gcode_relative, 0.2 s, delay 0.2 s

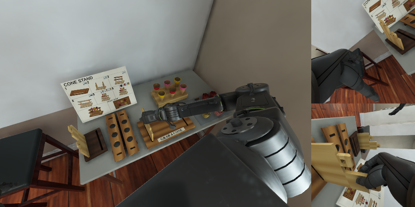R 442 -200 189, 67 -9 -74, 15 99 2, 4, tips 13 30 105, 20 47 106, 5 47 105, -8 36 47, -18 35 43. L 377 349 262, 0 0 -100, -100 0 0, 81, tips 13 10 103, 18 -89 104, 3 -89 105, -11 -90 102, -24 -88 86. Base. Head -34 52. Camera 114 -43 774, 51 -35 -78, -57 -82 0

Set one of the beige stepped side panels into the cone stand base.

T1 G91 G1 X0.1 Y0.9 Z-7.0 A0.0 B0.0 C0.0 S0.0
